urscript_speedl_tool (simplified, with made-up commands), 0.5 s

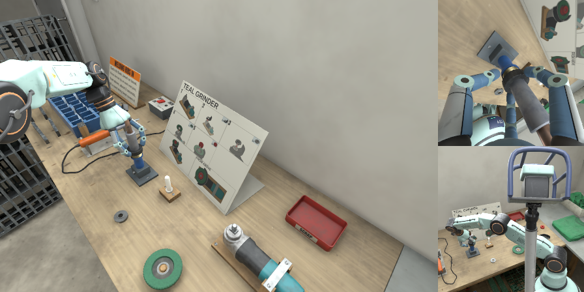R -291 536 603, 36 91 -22, 77 -42 -48, 50, tips 0 -30 147, 31 16 148, -30 17 147. Base. Camera 664, 1 66 75, 100 -1 0

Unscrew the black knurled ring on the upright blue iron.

speedl(in_tool([0.002, 0.000, 0.000, 0.01, -0.03, 0.05]), a=5)
rq_move(213)
set_thumb([0.000, 0.057, -0.027])
set_index([-0.076, -0.041, -0.050])
set_middle([0.073, -0.040, -0.047])
set_base([0.000, 0.000, 0.000])
